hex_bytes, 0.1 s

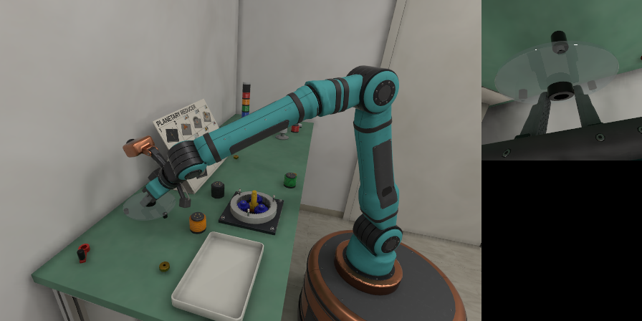R -265 458 678, -61 74 28, -41 1 -91, 35. Camera 537, 1 42 91, 100 -4 0

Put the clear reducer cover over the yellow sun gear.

88C77B71F78E7F277CC53
